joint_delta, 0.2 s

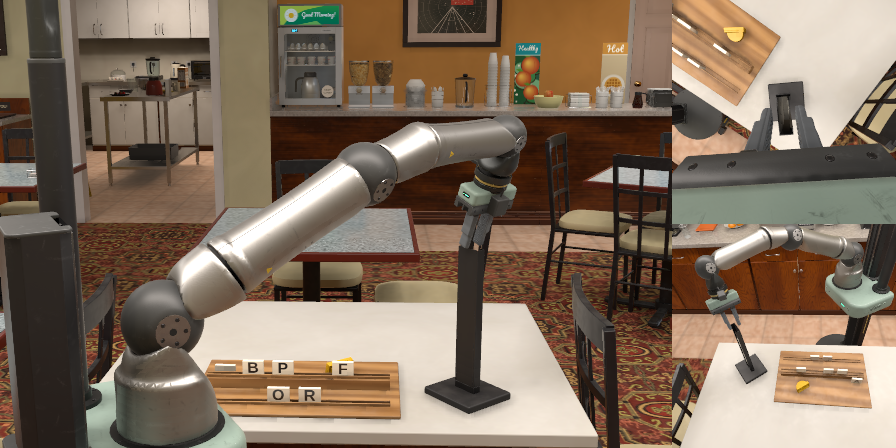R joints 1 57 31 38 -6 86 -82, 713 181 330, -5 34 -94, 99 15 0, 27. Torso joints 578. Base. Camera -280 -1152 729, 45 87 -22, 89 -46 -1

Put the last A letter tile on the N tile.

R507467505560507471515527 B500500500
